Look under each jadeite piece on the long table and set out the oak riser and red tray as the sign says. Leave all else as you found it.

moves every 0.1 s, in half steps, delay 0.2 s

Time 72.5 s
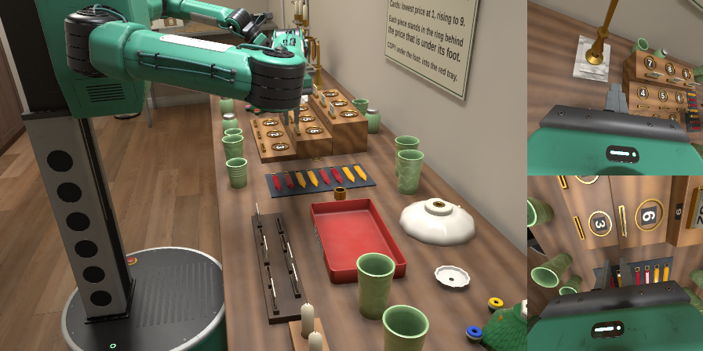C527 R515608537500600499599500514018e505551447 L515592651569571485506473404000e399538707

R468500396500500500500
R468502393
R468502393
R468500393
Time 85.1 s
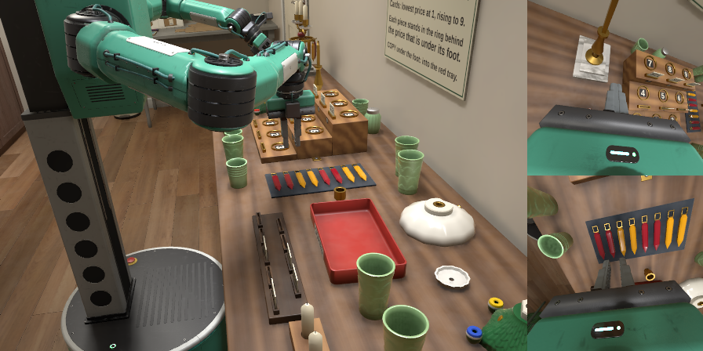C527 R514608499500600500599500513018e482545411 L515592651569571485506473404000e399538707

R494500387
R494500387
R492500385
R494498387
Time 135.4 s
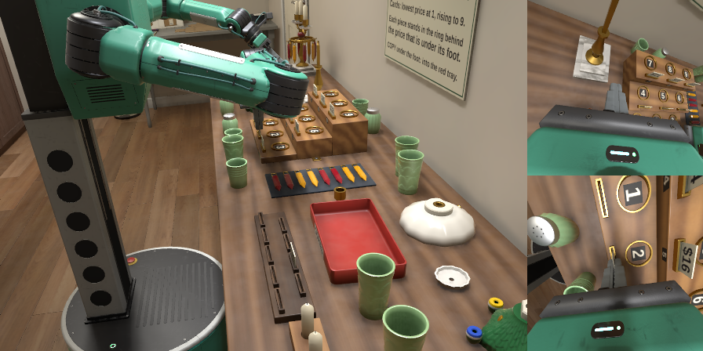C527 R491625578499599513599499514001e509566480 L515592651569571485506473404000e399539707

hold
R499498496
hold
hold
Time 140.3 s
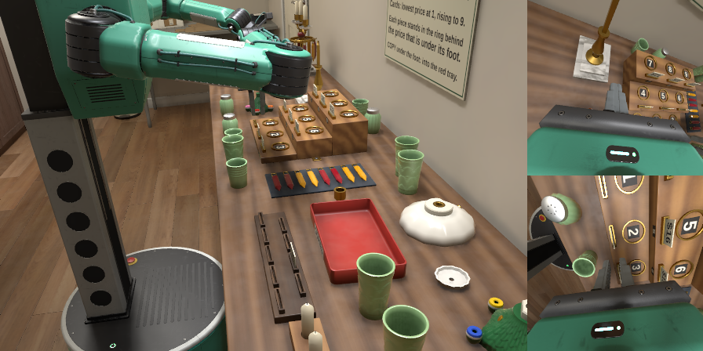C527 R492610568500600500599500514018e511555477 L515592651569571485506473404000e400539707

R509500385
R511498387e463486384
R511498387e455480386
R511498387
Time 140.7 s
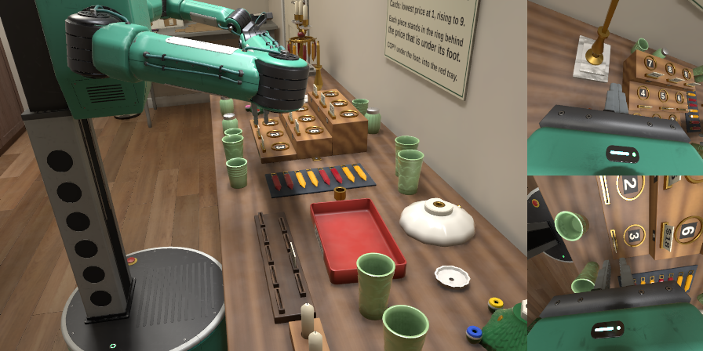C527 R495609544500600500599500514018e507554452 L515592651569571485506473404000e399538707

R511500387
R509500385
R509500385
R512498385
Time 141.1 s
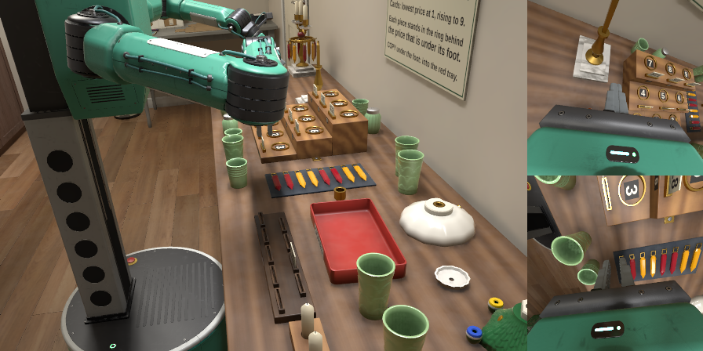C527 R497609521500600500599500514018e495550428 L515592651569571485506473404000e399539707

R511498387
R511498387e408476420
R511500387e406476430
R512500385e405476437
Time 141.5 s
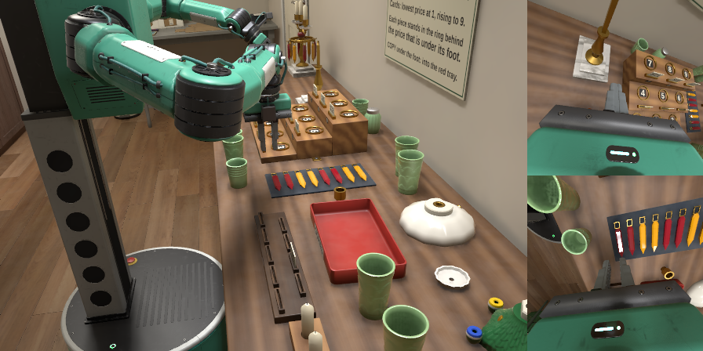C527 R500609497500600500599500514018e477547407 L515592651569571485506473404000e399539707

R511500387
R511498387
R509498388
R512498388500502497500
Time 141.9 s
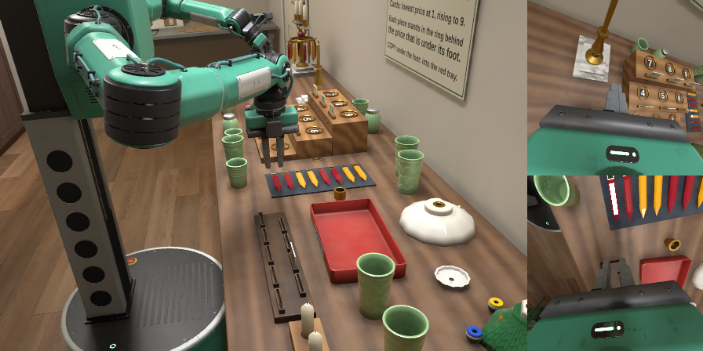C527 R503609474500600500599500514018e457542393 L515592651569571485506473404000e400539707

R511498387
R509498388
R509498388
R512498388
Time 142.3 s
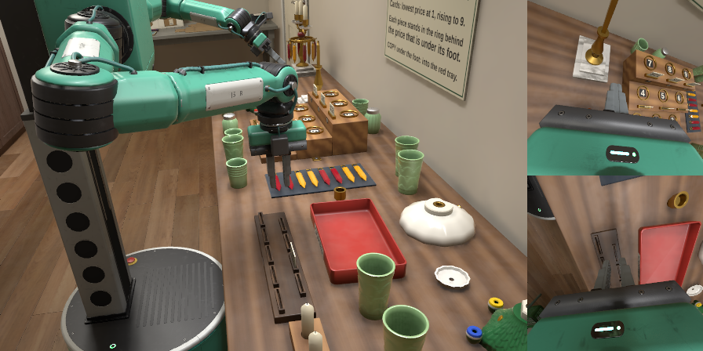C527 R505609450500600500599500513018e439539386 L515592651569571485506473404000e400539707

R511504392
R508522409
R504542431
R504554462
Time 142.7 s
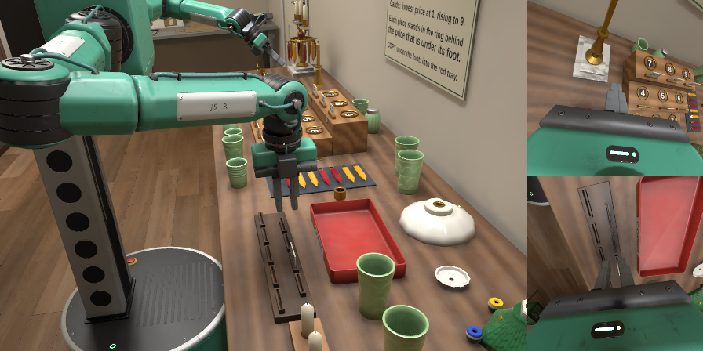C527 R508609427500600501599500513018e427536384 L515592651569571485506473404000e400539707

R501552484
R499532499
hold
hold
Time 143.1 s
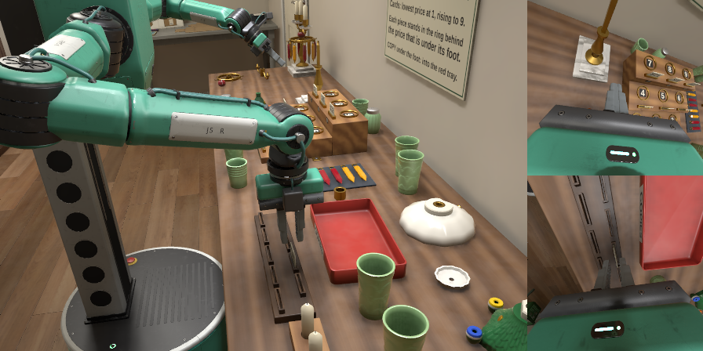C527 R509620417500600501599500513018e426536384 L516592651569571485506473404000e400539707

hold
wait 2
R500498503
hold
R500498503
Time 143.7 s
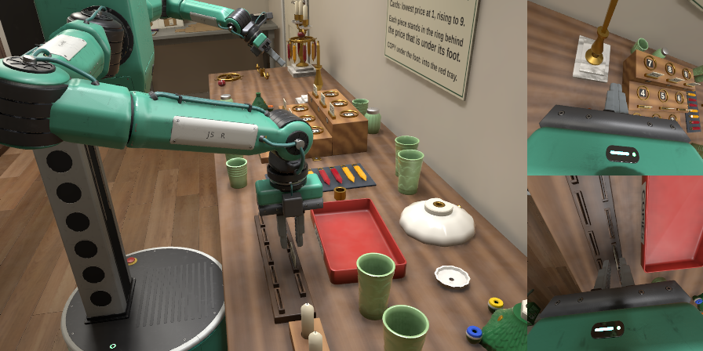C527 R509621417500600500599500513018e427536384 L515592651569571485506473404000e400539707

hold
hold
hold
R500514500
R503530500
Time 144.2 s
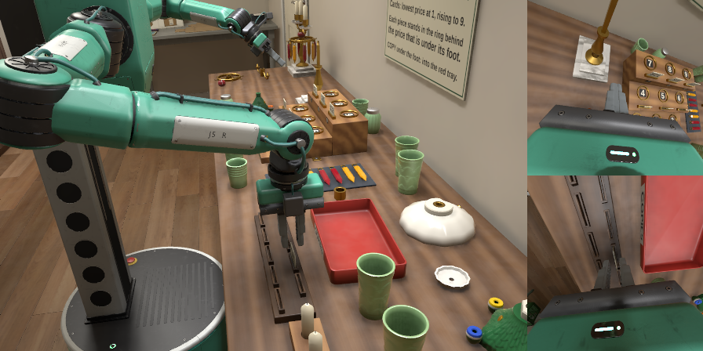C527 R509621418500600500599500513018e427536384 L515592651569571485506473404000e400539707

R503540500499498501500
R500536500
R499520499
hold
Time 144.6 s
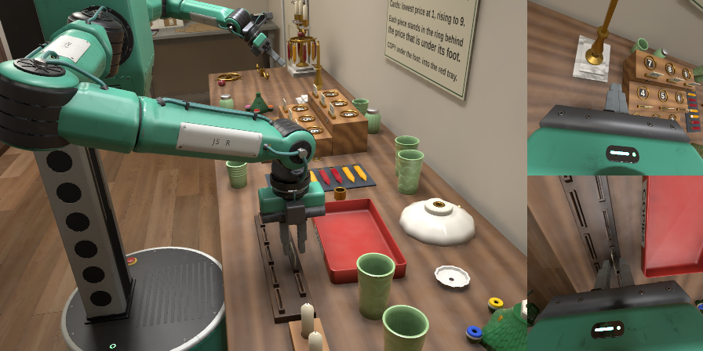C527 R510626418500600500599500513018e430537384 L515592651569571485506473404000e400539707

hold
R499498501500500500482
hold
hold
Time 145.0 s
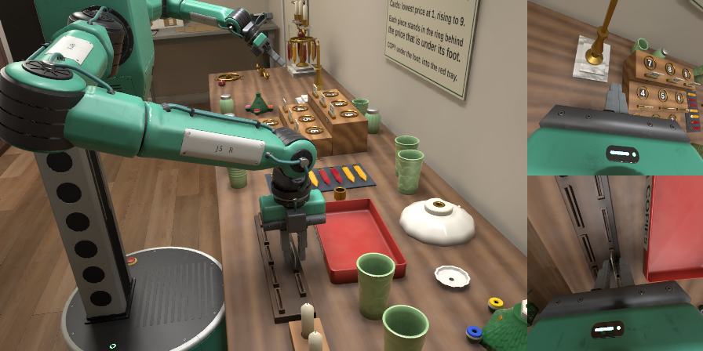C527 R510629417500600500599500514018e430538385 L515592651569571485506473404000e400539707

hold
hold
hold
hold
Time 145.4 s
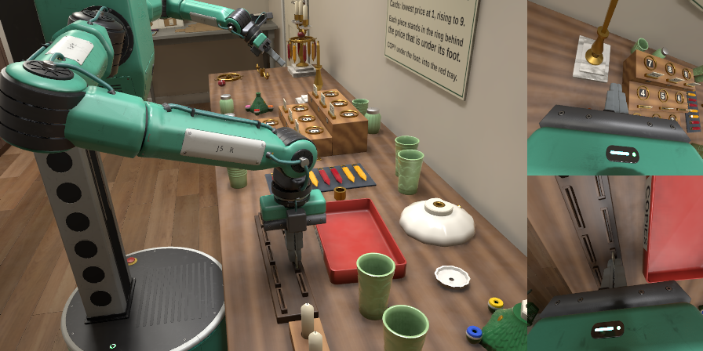C527 R510629417500600500599501514001e431538385 L515592651569571485506473404000e400539707

hold
R497498500
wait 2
R497488500
R497474500
R497454500
R497440503
R496428513
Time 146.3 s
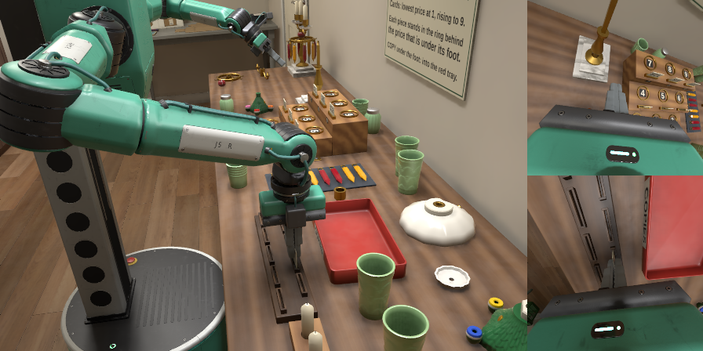C527 R510626417499600500599501514001e430537384 L516592651569571485506473404000e400539707

R494426525501500499500
R493432547
R492444571503500500500
R488466595
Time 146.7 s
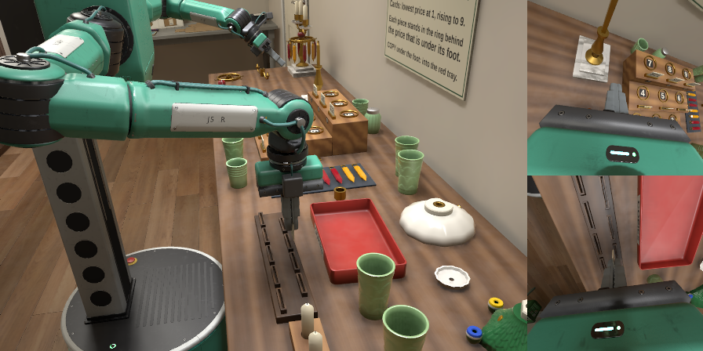C527 R509612421500600500599500514001e426535384 L515592651569571485506473404000e400539707

R487484610504500501500
R485494617
R487498616e567512515 Le504500501
R484498616504500501500e574510517
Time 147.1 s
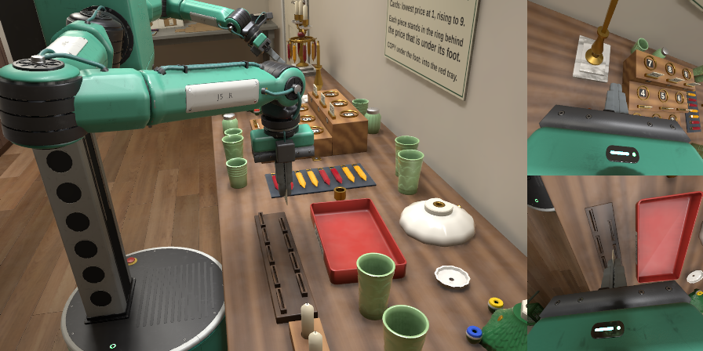C527 R507605441500600502599500514001e431537385 L515592651569571485506473404000e400539707

R487498616
R485498617504500501500
R485498617
R484498616504500501500
